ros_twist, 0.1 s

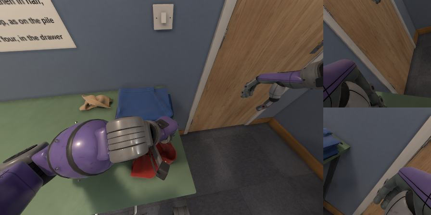R 405 -378 968, -1 7 -100, 99 10 0, 51, tips 15 14 124, 21 80 126, 4 80 126, -13 80 121. L 349 -61 870, 5 -6 -100, -67 74 -7, 0, tips 12 -45 123, 22 -46 124, 4 -50 127, -13 -47 122. Base. Head -9 49. Camera 182 -12 1245, 65 -10 -75, -15 -99 0

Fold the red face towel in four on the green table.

right_twist: {linear: {x: 0.000, y: 0.000, z: 0.000}, angular: {x: 0.00, y: 0.00, z: 0.00}}
right_gripper: {position: 0.051}
right_thumb: {thumb_x: 0.000, thumb_y: 0.000, thumb_z: 0.000}
right_index: {index_x: 0.000, index_y: 0.000, index_z: 0.000}
right_middle: {middle_x: 0.000, middle_y: 0.000, middle_z: 0.000}
right_ring: {ring_x: 0.000, ring_y: 0.000, ring_z: 0.000}
left_twist: {linear: {x: -0.009, y: 0.021, z: 0.039}, angular: {x: -0.05, y: -0.02, z: 0.11}}
left_gripper: {position: 0.000}
left_thumb: {thumb_x: 0.000, thumb_y: 0.000, thumb_z: 0.000}
left_index: {index_x: 0.000, index_y: 0.000, index_z: 0.000}
left_middle: {middle_x: 0.000, middle_y: 0.000, middle_z: 0.000}
left_ring: {ring_x: 0.000, ring_y: 0.000, ring_z: 0.000}
cmd_vel: {linear: {x: 0.000, y: 0.000}, angular: {z: 0.00}}
head: {pan: 0.00, tilt: 0.00}
